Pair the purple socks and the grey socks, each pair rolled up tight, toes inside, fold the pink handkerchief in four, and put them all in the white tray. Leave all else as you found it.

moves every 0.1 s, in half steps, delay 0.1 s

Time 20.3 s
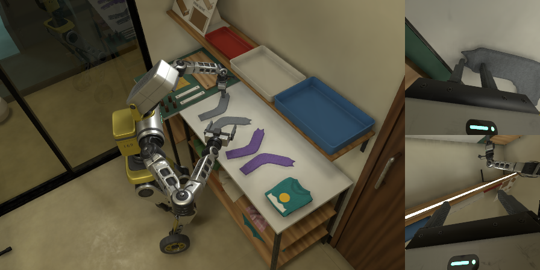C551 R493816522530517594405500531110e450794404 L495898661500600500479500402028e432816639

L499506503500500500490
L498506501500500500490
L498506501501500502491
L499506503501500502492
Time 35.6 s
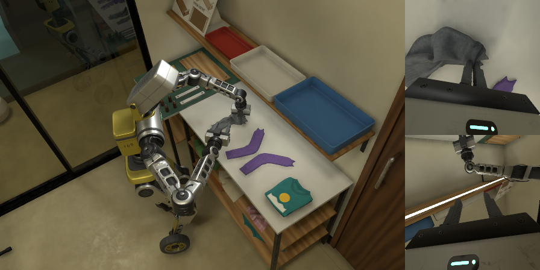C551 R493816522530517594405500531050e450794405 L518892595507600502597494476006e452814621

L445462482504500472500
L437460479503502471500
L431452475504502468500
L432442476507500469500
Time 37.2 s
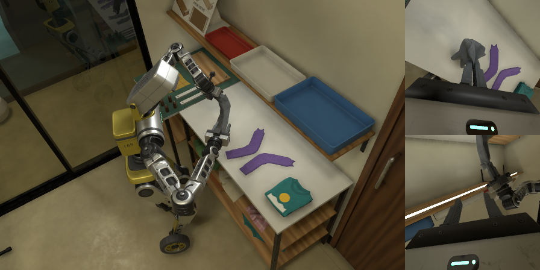C551 R493816522530517594405500531050e450794405 L491836583537591519570486430006e436784636

L510484466516566522500
L510484466513568521500
L510484466510568520500
L509484464510568520500
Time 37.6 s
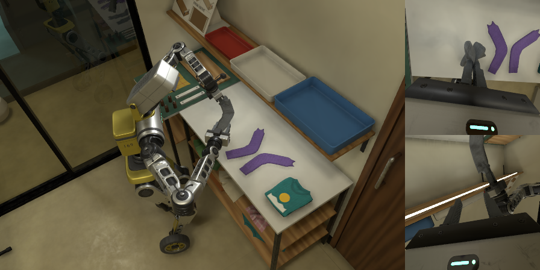C551 R493816522530517594405500531050e450794405 L493832576529595511528503404006e441782632

L507484465510568518500
L508486466509570516500
L508484468507570517500
L510484466506570515500e519492477
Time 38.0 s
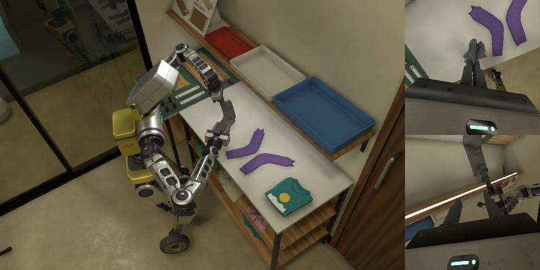C551 R493816522530517594405500531050e450794405 L495829568521598504475510404006e446781627

L510484466503572512500
L510484466502572510500
L508486466499570509500
L508486466499570509500
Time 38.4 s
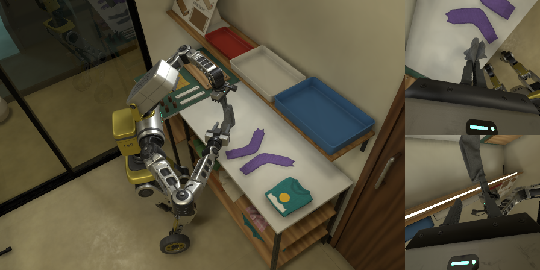C551 R493816522530517594405500531050e450794405 L497825560513599497428507431006e450781621

L508484466499572507500
L510484466496572506500
L510484466495572504500
L509484464493572503500
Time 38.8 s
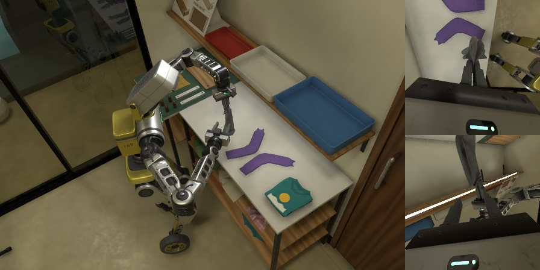C551 R493816522530517594405500531050e450794405 L499821553504599490402502479006e455782615

L507484465493570503500
L504486464492562501500
L498488458494548500500
L493490451496532502500
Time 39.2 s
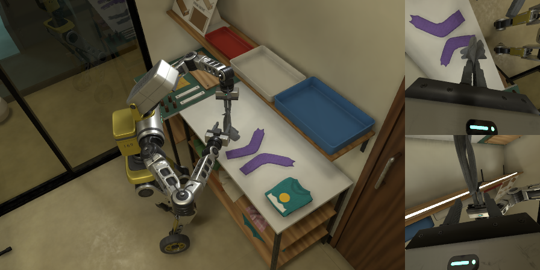C551 R493816522530517594405500531050e450794405 L499818544496599484403500524005e459783608

L487490447498516501500
L484492446
L484494452
L488494460
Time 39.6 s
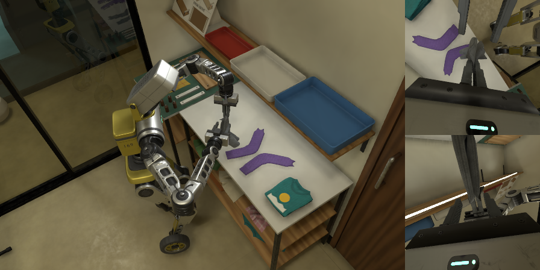C551 R493816522530517594405500531050e450794405 L496816533495599484405500531005e461782600

L490494465
L490494472
L494496481
L497498488
